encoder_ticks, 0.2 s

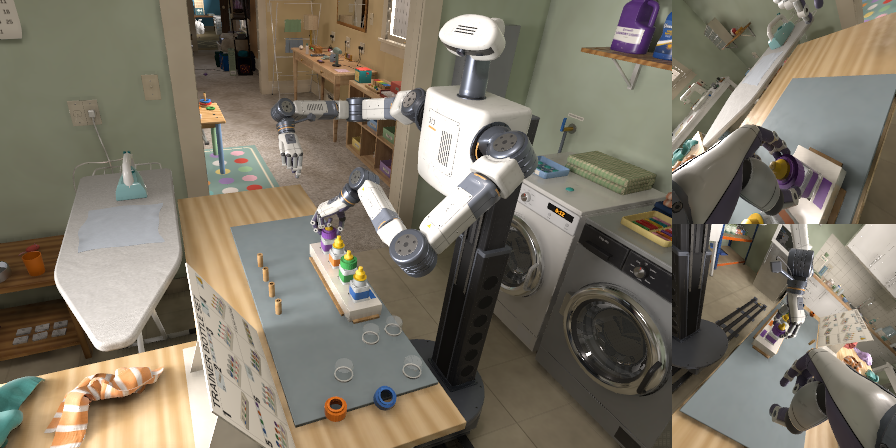R joints 33 71 -29 94 111 -88 -76, 450 -387 227, 0 1 -100, 0 100 1, 16, tips 15 25 124, 15 69 126, 6 43 74, -10 40 66, -22 39 59. L joints 50 8 -82 108 20 -84 60, 410 -131 122, 0 0 -100, -86 51 1, 43, tips 16 -17 124, 23 -75 125, 6 -75 125, -10 -40 63, -21 -39 57. Torso joints 829. Base. Camera 849 1027 866, -32 -80 -50, -94 35 4
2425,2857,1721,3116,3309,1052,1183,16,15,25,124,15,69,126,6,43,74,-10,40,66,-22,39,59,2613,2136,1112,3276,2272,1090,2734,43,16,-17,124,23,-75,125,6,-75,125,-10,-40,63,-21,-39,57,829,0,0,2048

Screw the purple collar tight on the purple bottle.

2426,2856,1721,3115,3308,1051,1183,16,15,25,124,15,68,126,6,43,74,-10,40,66,-21,39,58,2673,2199,1097,3261,2458,1293,2451,28,16,-34,122,22,-65,123,6,-65,122,-10,-40,60,-20,-40,54,829,0,0,2048
